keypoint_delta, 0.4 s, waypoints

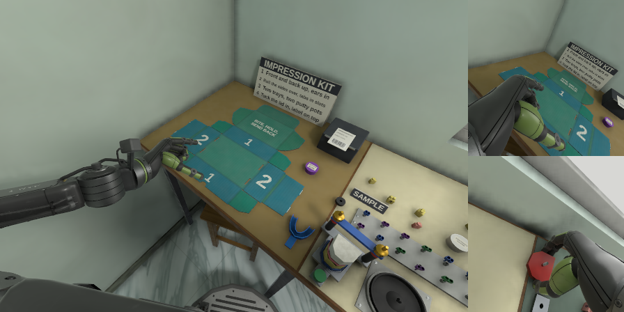R 779 545 211, 0 100 0, 79 0 61, 53, tips 15 12 124, 24 79 126, 7 82 125, -10 42 56, -22 42 51. L -100 422 344, 83 52 19, 23 -1 -97, 71, tips 15 12 123, 15 -105 124, 6 -43 78, -10 -40 66, -21 -39 60. Base. Camera 560, 0 77 64, 100 0 0

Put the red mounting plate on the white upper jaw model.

R500495500511501508489501491t501512499i499493499m500494499r500501500l500500500 L495499501499502496497501505t500500500i501501500m500499497r500500500l500500499 B500500500
